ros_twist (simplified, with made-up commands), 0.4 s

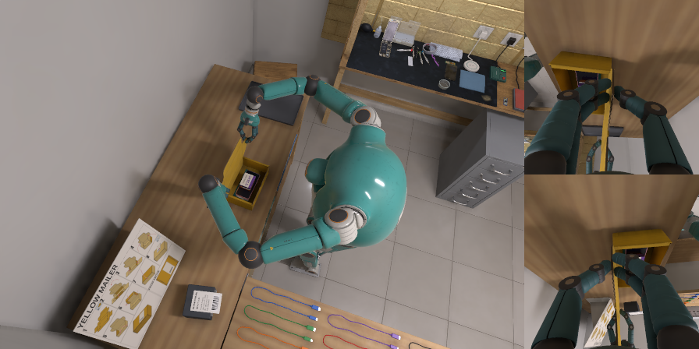R 512 -129 169, 4 35 -94, -100 10 -1, 0, tips 0 -8 146, 12 9 147, -12 10 147. L 525 166 164, 1 -33 -94, 100 3 0, 1, tips 0 9 146, 12 -8 147, -12 -9 147. Base. Camera 199 719 1510, 12 -46 -88, -95 -32 4

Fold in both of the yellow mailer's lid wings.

right_twist: {linear: {x: -0.033, y: 0.011, z: 0.002}, angular: {x: 0.02, y: 0.00, z: -0.85}}
right_gripper: {position: 0.000}
right_thumb: {thumb_x: 0.000, thumb_y: 0.073, thumb_z: -0.054}
right_index: {index_x: 0.000, index_y: -0.053, index_z: -0.032}
right_middle: {middle_x: 0.000, middle_y: -0.055, middle_z: -0.033}
left_twist: {linear: {x: -0.033, y: -0.008, z: 0.001}, angular: {x: -0.01, y: -0.02, z: 0.83}}
left_gripper: {position: 0.000}
left_thumb: {thumb_x: 0.000, thumb_y: -0.061, thumb_z: -0.043}
left_index: {index_x: 0.000, index_y: 0.047, index_z: -0.027}
left_middle: {middle_x: 0.000, middle_y: 0.049, middle_z: -0.028}
cmd_vel: {linear: {x: 0.000, y: 0.000}, angular: {z: 0.000}}
